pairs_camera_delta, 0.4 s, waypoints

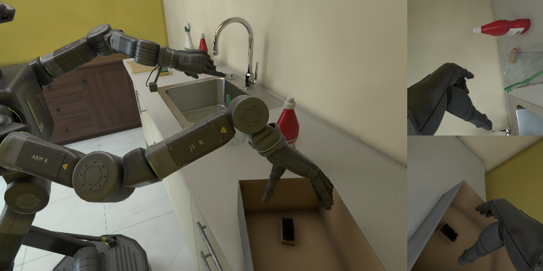R 196 137 545, 4 95 31, 100 -2 -8, 96, tips 15 -12 123, 21 106 124, 4 107 125, -13 107 121, -28 104 102. L 21 -207 865, 57 11 82, -81 -8 57, 70, tips 15 12 123, 15 -101 125, 7 -44 74, -10 -40 66, -22 -39 59. Camera 541, -6 -85 -53

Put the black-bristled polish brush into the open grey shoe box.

R: position x=-4 y=-46 z=-29 rotation rx=+0.0 ry=+0.0 rz=+0.1 thumb thumb_x=+0 thumb_y=+0 thumb_z=+0 index index_x=+0 index_y=+0 index_z=+0 middle middle_x=+0 middle_y=+0 middle_z=+0 ring ring_x=+0 ring_y=-1 ring_z=+0 little little_x=+0 little_y=+0 little_z=+0 | L: position x=+0 y=+0 z=+0 grip=+1 thumb thumb_x=+0 thumb_y=+0 thumb_z=+0 index index_x=+0 index_y=-4 index_z=-1 middle middle_x=+0 middle_y=+0 middle_z=+0 ring ring_x=+0 ring_y=+0 ring_z=+0 little little_x=+0 little_y=+0 little_z=+0
